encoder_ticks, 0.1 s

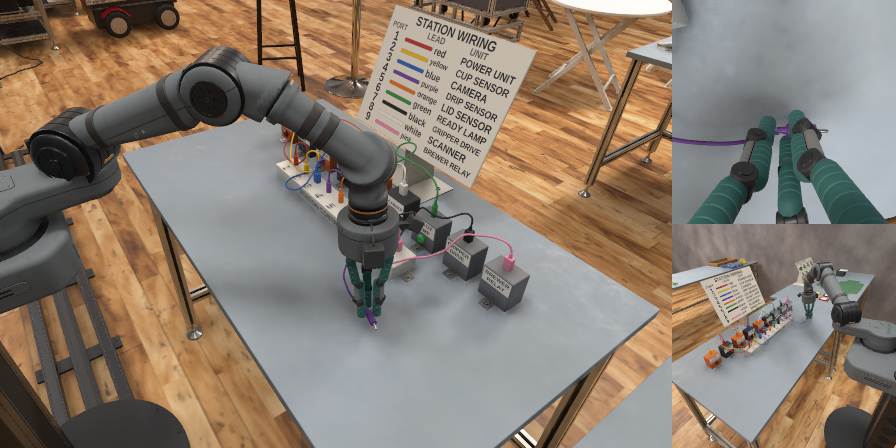R joints -3 47 58 65 -23 63 93, 561 -346 40, -1 -10 -100, 50 -86 8, 16. Torso joints 755. Base. Camera 180 -791 694, 45 65 -62, 82 -57 0
2009,2579,2712,2787,1790,2760,3106,16,755,0,0,2048

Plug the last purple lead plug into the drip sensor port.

1979,2665,2615,2875,1915,2757,3047,0,755,0,0,2048
